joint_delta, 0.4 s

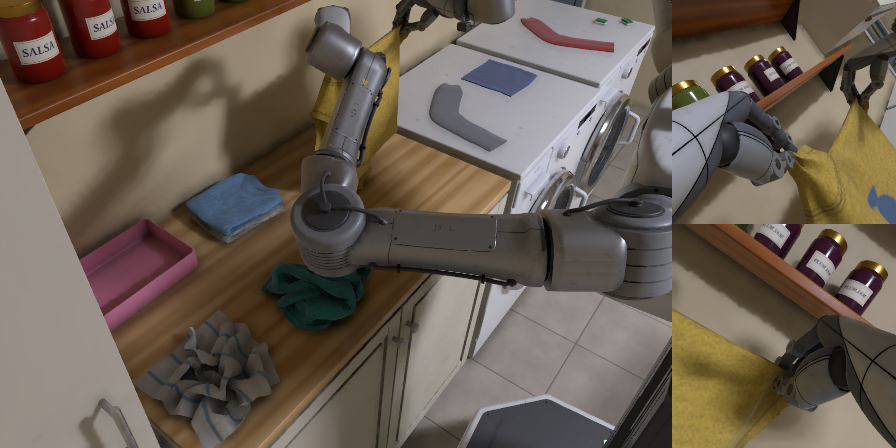R joints 115 84 -113 112 -150 39 -84, 715 -340 350, 59 2 -80, 80 -4 59, 0, tips 19 53 130, 27 62 136, 7 59 134, -11 55 132. L joints 76 41 -55 101 56 -33 30, 732 -79 401, 35 -52 -78, -43 65 -63, 0, tips 19 -52 131, 25 -64 137, 6 -62 136, -11 -54 131. Torso joints 767. Base. Camera 128 864 915, 41 -63 -67, -84 -54 0

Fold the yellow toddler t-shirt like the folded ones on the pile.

R474492497499495487503500t503526485i494476489m500491496r500500500 L495502475504497498504500t503472483i495527488m500513493r500500500 B500500500
